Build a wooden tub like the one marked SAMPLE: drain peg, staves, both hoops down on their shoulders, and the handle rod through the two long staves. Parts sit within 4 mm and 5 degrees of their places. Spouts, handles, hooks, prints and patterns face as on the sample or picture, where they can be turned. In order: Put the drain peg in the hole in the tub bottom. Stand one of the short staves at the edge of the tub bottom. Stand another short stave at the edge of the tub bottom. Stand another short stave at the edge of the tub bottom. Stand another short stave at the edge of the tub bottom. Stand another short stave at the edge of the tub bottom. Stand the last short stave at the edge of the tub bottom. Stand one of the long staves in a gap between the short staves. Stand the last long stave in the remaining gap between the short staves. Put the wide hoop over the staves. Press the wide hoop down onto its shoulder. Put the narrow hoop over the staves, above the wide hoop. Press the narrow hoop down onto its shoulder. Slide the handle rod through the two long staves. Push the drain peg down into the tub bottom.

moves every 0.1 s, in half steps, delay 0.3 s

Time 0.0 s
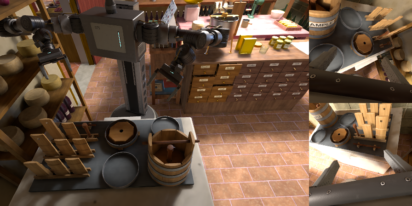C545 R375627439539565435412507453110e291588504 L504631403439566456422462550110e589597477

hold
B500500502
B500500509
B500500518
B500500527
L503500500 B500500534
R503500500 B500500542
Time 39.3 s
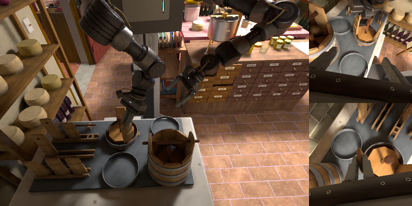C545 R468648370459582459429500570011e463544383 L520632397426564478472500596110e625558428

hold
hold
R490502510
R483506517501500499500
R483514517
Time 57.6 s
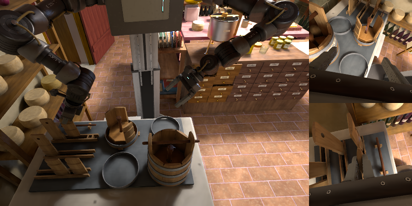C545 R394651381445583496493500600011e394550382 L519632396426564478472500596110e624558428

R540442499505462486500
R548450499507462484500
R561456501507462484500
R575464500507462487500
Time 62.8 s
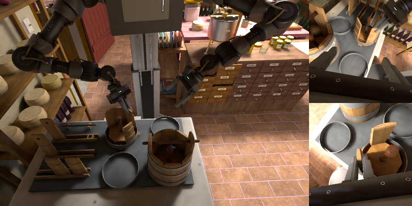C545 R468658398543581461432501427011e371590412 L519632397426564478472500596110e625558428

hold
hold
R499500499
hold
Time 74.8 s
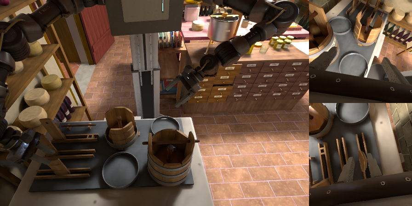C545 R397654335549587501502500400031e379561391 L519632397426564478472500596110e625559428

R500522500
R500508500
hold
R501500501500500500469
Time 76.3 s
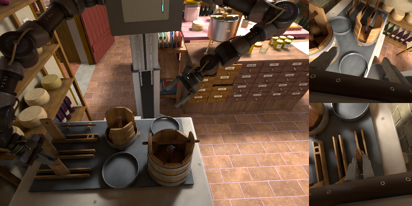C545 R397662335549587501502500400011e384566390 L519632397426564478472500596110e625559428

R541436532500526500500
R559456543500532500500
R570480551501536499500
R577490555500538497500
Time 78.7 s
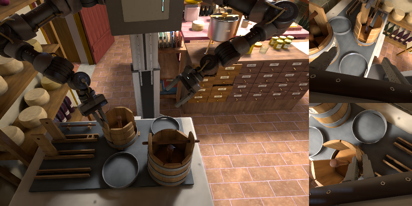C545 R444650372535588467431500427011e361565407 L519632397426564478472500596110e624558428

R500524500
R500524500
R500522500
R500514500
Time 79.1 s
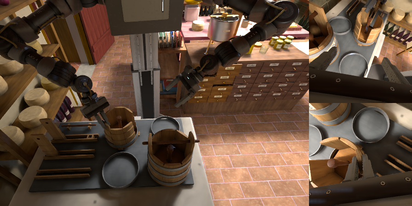C545 R444656373535587466431500427011e362570408 L519632397426564478472500596110e624558428

hold
hold
R500502500500500500520
hold
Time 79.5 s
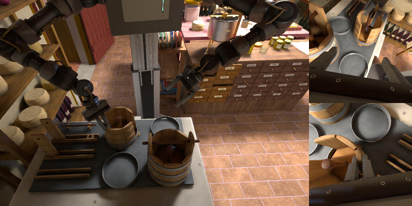C545 R444659373536587466431500427011e363571408 L519632397426564478472500596110e625558428

R500500500
hold
hold
hold
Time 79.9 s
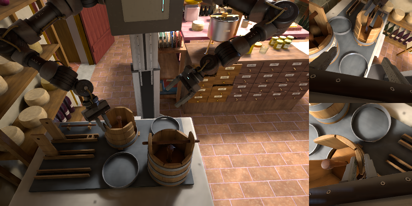C545 R444659373535587466431500427027e363571408 L519632397426564478472500596110e624558428

hold
hold
hold
hold
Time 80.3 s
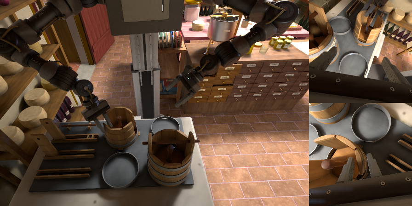C545 R444659373536587466431500427031e363571408 L519632397426564478472500596110e624558428

R499476501
R494452500
R473434493500494500500
R445432488501486501500
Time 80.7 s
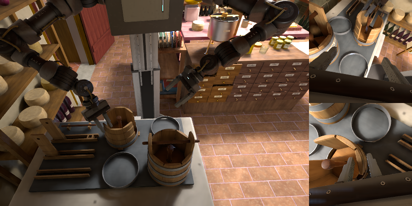C545 R444658373536587466431500427031e362571408 L519632397426564478472500596110e624558428

R415444481500476500500
R398464476500470500500
R391476475500466500500
R391478475500464500500
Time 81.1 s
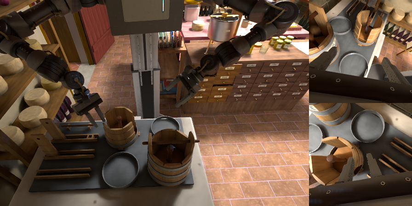C545 R437646371537587469436500423031e357563411 L520632397426564478472500596110e624558428

R389482473500460500500
R391486472500460500500e487472513
R391492472500460500500e499478496
R389500473500460500500e508488483
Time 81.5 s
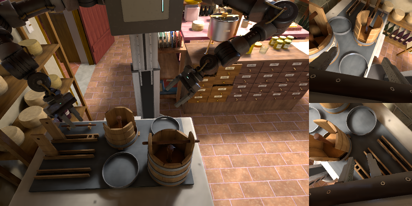C545 R415641366544587479457500410031e347554421 L519632397426564478472500596110e625558428

R392510476501460501500e522494469
R396516477501464501500
R418514481500472500500
R445512488499480501500
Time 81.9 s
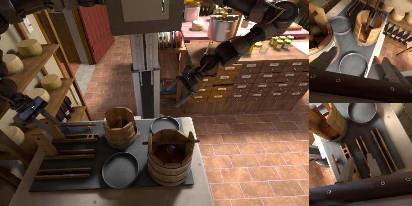C545 R389640361548587494487500401031e347550420 L519632397426564478472500596110e625559428

R473506493499488501500
hold
R499500501
hold
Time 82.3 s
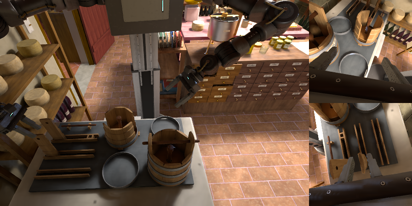C545 R377643358549587501502500400031e351550414 L519632396426564478472500596110e624558428

hold
R500518500
R500534500
R501540501501500501500
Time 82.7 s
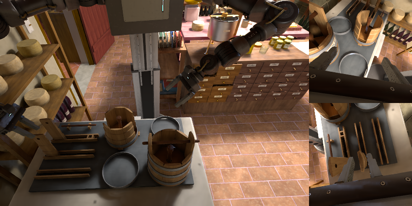C545 R376643358549587501503500400031e352550412 L519632397426564478472500596110e624558428

R500534500
R500522500
hold
hold
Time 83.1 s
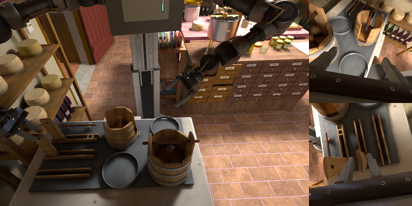C545 R376649358548587502503501400031e354553411 L519632397426564478472500596110e624558428

R501498501500500500469
hold
R500500500
hold
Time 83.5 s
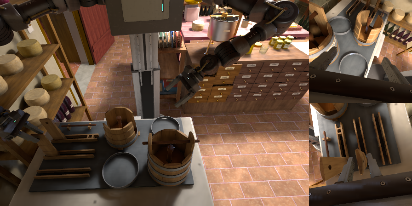C545 R376651358548588502503500400031e355555410 L519632397426564478472500596110e624558428

hold
hold
hold
hold
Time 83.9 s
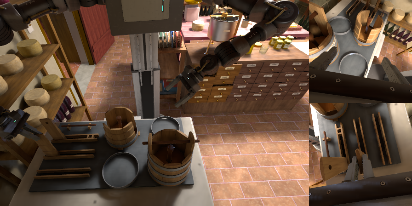C545 R376651358548588502503500400012e355555410 L519632397426564478472500596110e624558428

R500478500
R501454499500502500500
R506436500499510499500
R509438503499520499500
R511452505500530500500
R514470505500536500500
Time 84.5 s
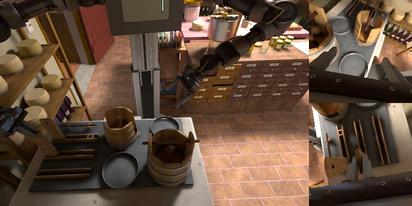C545 R377645357548588501501501400012e354552411 L519632396426564478472500596110e624558428

R517482505500540500500
R517488505500540500500
R518488507499540499500
R520490508499540499500
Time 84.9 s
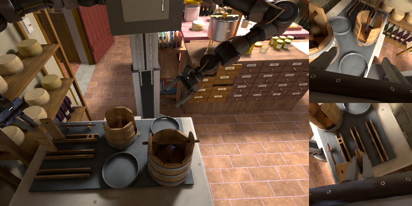C545 R379637358547588490480500402012e346548421 L519632397426564478472500596110e624558428

R526490511500540500500
R533492515501542499500
R541494518501542499500
R548496522500540500500
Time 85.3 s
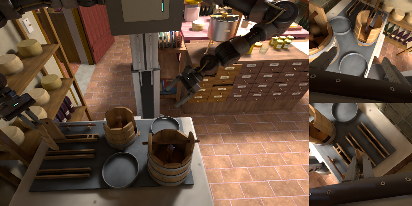C545 R384634360541588476450499413012e340547432 L519632397426564478472500596110e624558428

R561496529500540500500
R570500537501540499500
R578502540500540497500
R583506541500540500500
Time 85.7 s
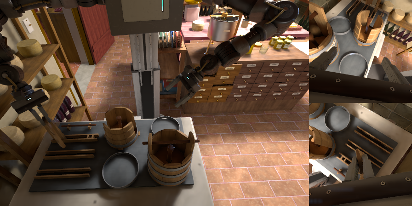C545 R392634363534588466430499429012e339547435 L519632397426564478472500596110e624558428

R584508543500540500500e529520444
R581510540503540500500e543522422
R577508538503540500500e562526404
R575510537501540501500e585530381
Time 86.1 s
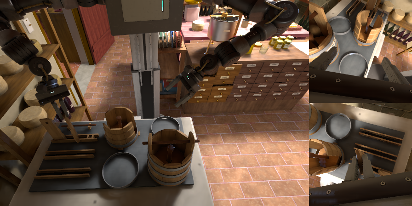C545 R407634371523588458413500451012e340550432 L519632397426564478472500596110e624558428

R567510534500536500500e607518375
R558508529500530500500e630498369
R550506523500528500500e655476369
R541504518501524501500e665460382
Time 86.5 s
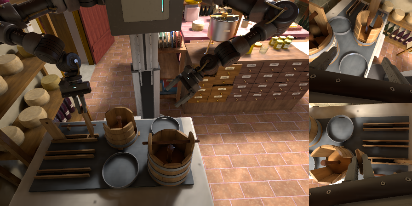C545 R425637380510588453402500479012e357556408 L519632397427564478472500596110e625558428

R530504512500520503500e656460409
R513502507e598472451
Re542486482
hold
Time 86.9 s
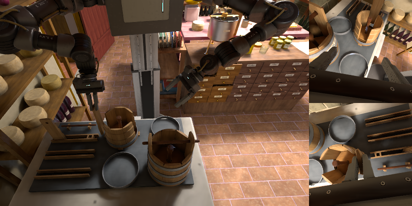C545 R434638384503588452400501495012e387550385 L520632396426564478472500596110e625559428

hold
hold
hold
hold
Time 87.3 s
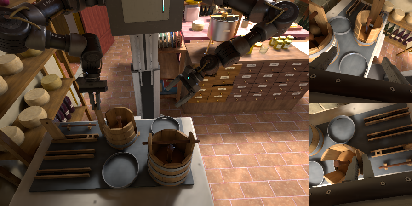C545 R434638385502588452400500497012e392549383 L519632397426564478472500596110e625559428

R504500501
hold
R500500500
hold
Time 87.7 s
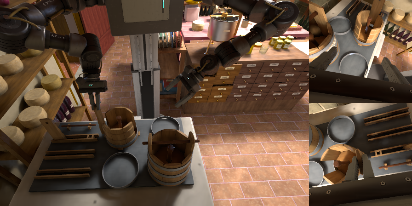C545 R434638384501588452400500497012e392549383 L520632396426564478472500596110e625559428

hold
R503498500
R513500501499502499500e537490488
R523504503e565482479
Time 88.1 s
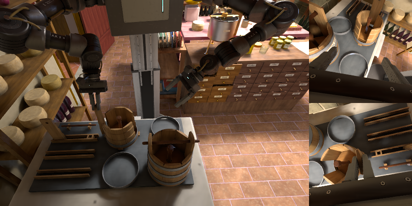C545 R434638384502588452400500497012e392549383 L519632397426564478472500596110e625559428

R521512501e562488482
R514518500e537500491
R506522500e511512500
R500520500e494518506
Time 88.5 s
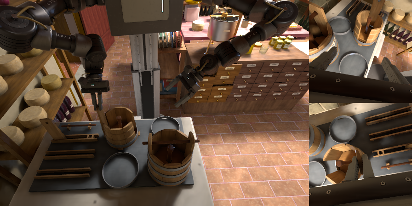C545 R437639385502587451400501497012e399547380 L519632397427564478472500596110e625559428

R496524501499500501500e489526506
R497524503
R501524501
R500524500
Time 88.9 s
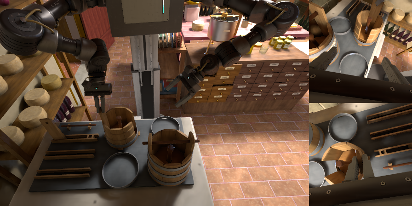C545 R438643385501587451400500498012e403549379 L519632397426564478472500596110e625559428

R500514500
hold
hold
hold
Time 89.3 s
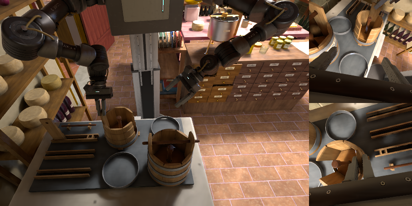C545 R438648385501587451400499498012e400554381 L520632397426564478472500596110e624559428

hold
R501500501500500500519
hold
hold
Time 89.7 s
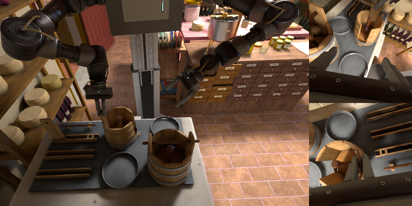C545 R438648385501587451400500498012e399554381 L519632397426564478472500596110e625558428

hold
hold
hold
hold
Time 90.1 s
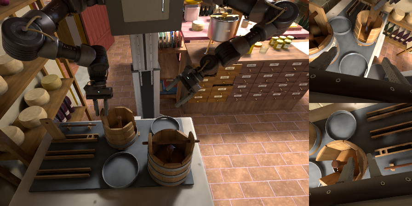C545 R438648385501587451400500498031e400554381 L519632397426564478472500596110e625558428

hold
hold
R497498500
hold
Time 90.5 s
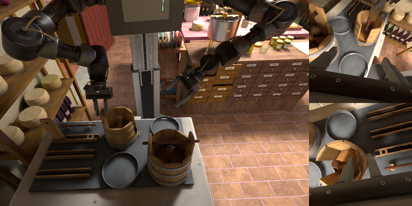C545 R438648385501587451400500498031e400554381 L519632397426564478472500596110e625558428

hold
hold
hold
hold
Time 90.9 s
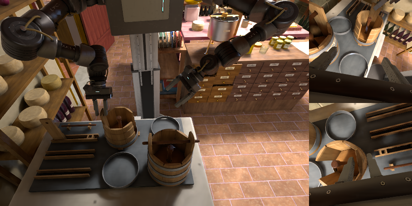C545 R438648385501587451400500498031e399554381 L519632397426564478472500596110e625558428

R500478500
R499456501503498500500e513446487
R494452497508488500500
R490464496516478501500
R483476492520468503500
R481484490520464503500
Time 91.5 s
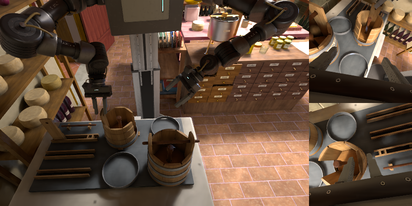C545 R438642385502588452400500496031e397547381 L519632396426564478472500596110e624558428

R483490489520464503500
R486492492518464504500
R484492490514462505500
R483494489514462505500
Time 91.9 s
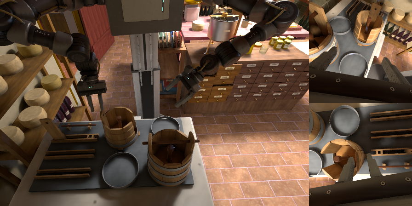C545 R435638383508593463402499478031e378544389 L519632397426564478472500596110e625558428

R477496489511462505500
R474498489509460506500
R472498486504460504500e473488519
R470496485501460501500e469486523
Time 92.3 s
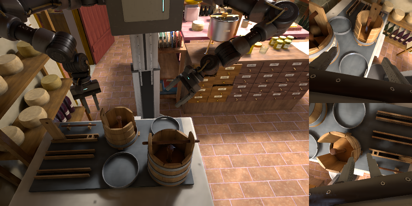C545 R432637381512596477411500454031e368542396 L520632397426564478472500596110e625558428

R464496488500460500500e462494536
R459498488497460497500e454500542
R445500488496460493500
R432502490493460490500
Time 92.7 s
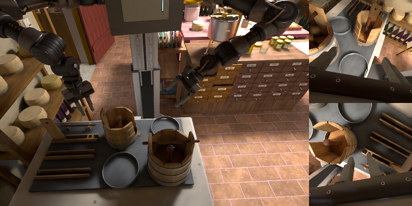C545 R426636379515598484427500431031e363539400 L519632396426564478472500596110e624558428

R418506493493462487500
R411510497493464485500
R407512501493464482500
R412512504491464480500
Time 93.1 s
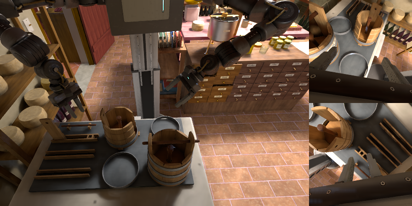C545 R416636376522597487449500414031e352540411 L520632396426564478472500596110e625558428

R417514508493466479500
R420516511494466477500
R422516511495468479500
R428516511497470480500
